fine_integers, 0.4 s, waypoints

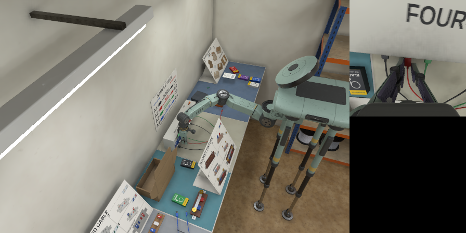R 764 287 55, 0 -1 -100, 11 -99 1, 15. Base. Camera 232 1380 1517, 34 -63 -70, -91 -41 -8
76392,28663,5455,31290,1723,-17,1496,0,0,0

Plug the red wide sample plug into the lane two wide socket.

76935,28677,5460,31313,912,109,60,-2,-5,0
